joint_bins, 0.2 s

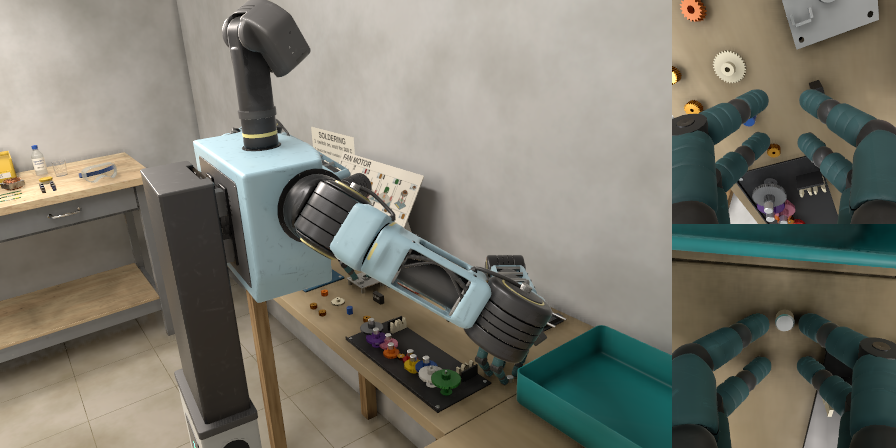R joints 49 49 -76 102 -120 78 42, 428 -205 15, 0 -1 -100, -98 -18 0, 20, tips 19 -18 131, 19 18 131, -19 18 131, -19 -18 131. L joints 91 66 -118 130 -108 69 53, 342 225 92, 0 0 -100, 97 -25 0, 21, tips 19 18 131, 19 -19 131, -19 -19 131, -19 19 131. Torso joints 799. Base. Camera -250 -930 727, 39 85 -36, 89 -45 -8

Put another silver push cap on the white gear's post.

128 128 128 128 128 128 128 25 128 128 128 128 128 128 128 128 128 128 128 128 128 128 128 128 128 128 128 48 128 128 128 128 128 128 128 128 128 128 128 128 128 128 128 128
